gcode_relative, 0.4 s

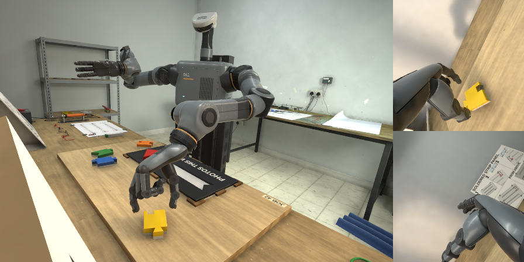R 514 -284 1214, 89 46 -2, 46 -88 -14, 96, tips 17 -13 122, 29 106 124, 6 107 125, -18 107 121. L 801 236 930, 26 22 -94, -75 66 -6, 41, tips 17 -7 124, 27 -85 125, 6 -44 75, -13 -40 67. Base. Camera 1140 483 1209, -88 -41 -26, -44 90 6

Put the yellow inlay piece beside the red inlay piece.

T2 G91 G1 X-1.4 Y-1.0 Z-29.1 A0.0 B0.0 C0.0 S31.6
T2 M100 (thumb) 0.1 -3.3 0.0
T2 M100 (index) -0.9 5.1 0.0
T2 M100 (middle) 0.0 0.0 -1.1
T2 M100 (ring) 0.0 0.0 -1.1
